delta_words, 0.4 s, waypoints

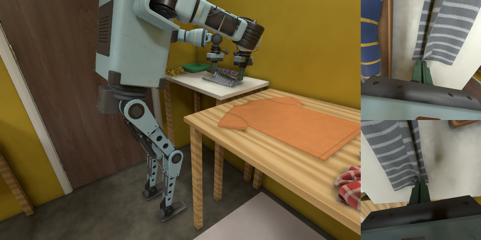R 338 291 1101, -11 99 -6, 83 12 54, 2. L 210 290 1304, -11 99 -7, -84 -13 -53, 2. Base. Camera 1127, -3 44 90, 100 6 0

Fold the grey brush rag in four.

R right 6 down 11 away 5 tipnear 1 tipleft 2 open 1 L right 7 down 11 away 8 tipnear 1 tipleft 2 open 1 B500500500
